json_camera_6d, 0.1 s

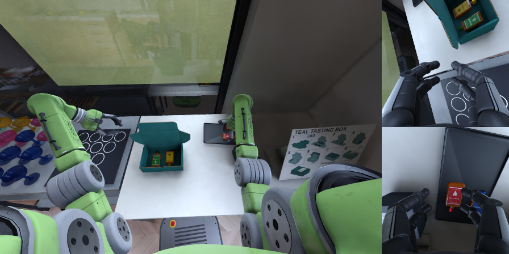R 236 47 783, -1 62 78, -11 -78 62, 61, tips 19 -38 146, 18 39 146, -18 39 146, -18 -38 146. L -385 3 656, 45 31 84, -29 94 -19, 22, tips 19 19 147, 18 -19 147, -18 -19 147, -18 19 146. Base. Head -7 52. Camera 1489, 0 -62 -79
{"right": {"position": [0.236, 0.047, 0.783], "rotation": [-0.994, 0.079, -0.073, -0.107, -0.779, 0.617], "gripper": 0.061, "thumb": [0.019, -0.038, 0.146], "index": [0.018, 0.039, 0.146], "middle": [-0.018, 0.039, 0.146], "ring": [-0.018, -0.038, 0.146]}, "left": {"position": [-0.385, 0.003, 0.656], "rotation": [0.846, 0.158, -0.508, -0.289, 0.938, -0.190], "gripper": 0.022, "thumb": [0.019, 0.019, 0.147], "index": [0.018, -0.019, 0.147], "middle": [-0.018, -0.019, 0.147], "ring": [-0.018, 0.019, 0.146]}, "base": [0.000, 0.000, 0.000], "head": [-0.119, 0.902]}

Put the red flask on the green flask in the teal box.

{"right": {"position": [0.247, 0.042, 0.820], "rotation": [-0.999, -0.037, 0.031, 0.048, -0.788, 0.614], "gripper": 0.061, "thumb": [0.019, -0.039, 0.146], "index": [0.018, 0.039, 0.146], "middle": [-0.018, 0.038, 0.146], "ring": [-0.018, -0.038, 0.146]}, "left": {"position": [-0.385, 0.003, 0.657], "rotation": [0.846, 0.158, -0.509, -0.290, 0.938, -0.191], "gripper": 0.022, "thumb": [0.019, 0.018, 0.147], "index": [0.018, -0.019, 0.146], "middle": [-0.018, -0.018, 0.147], "ring": [-0.018, 0.019, 0.146]}, "base": [0.000, 0.000, 0.000], "head": [-0.117, 0.901]}
